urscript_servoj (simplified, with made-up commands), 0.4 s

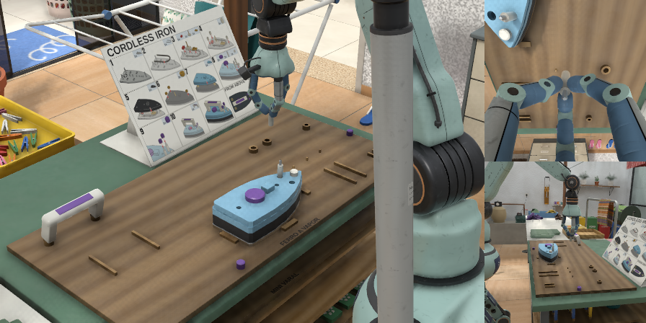R joints 20 19 99 3 54 10, 454 -163 184, 0 0 -100, 86 -52 1, 7, tips 0 -12 146, 10 5 146, -10 6 146. Torso joints 281. Base. Camera -476 990 912, 57 -65 -50, -75 -66 0
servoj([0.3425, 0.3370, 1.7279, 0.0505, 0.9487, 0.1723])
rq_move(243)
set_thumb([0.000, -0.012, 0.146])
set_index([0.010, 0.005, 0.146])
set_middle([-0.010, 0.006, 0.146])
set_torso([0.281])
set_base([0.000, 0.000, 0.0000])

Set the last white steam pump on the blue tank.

servoj([0.2967, 0.1509, 2.0596, 0.0500, 0.8106, 0.2123])
rq_move(255)
set_thumb([0.000, -0.002, 0.141])
set_index([-0.002, -0.002, 0.138])
set_middle([0.003, -0.002, 0.138])
